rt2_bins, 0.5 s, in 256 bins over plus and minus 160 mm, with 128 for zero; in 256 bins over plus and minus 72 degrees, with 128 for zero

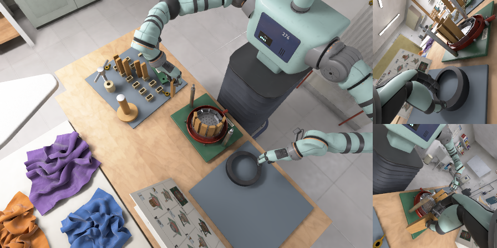R 497 -138 206, -1 -1 -100, -39 92 -1, 7, tips 13 29 104, 20 49 106, 6 49 105. L 401 325 92, 18 6 -98, -84 53 -12, 26, tips 12 -20 105, 20 -59 105, 5 -58 105. Base. Camera 800 266 952, -28 -28 -92, -77 64 4

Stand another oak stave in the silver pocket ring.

0 114 211 116 129 128 131 255 128 128 128 128 128 128 128 128 128 128 128 128 128 128 128 171 128 128 128 128 128 128 128 128 128 128 128 128
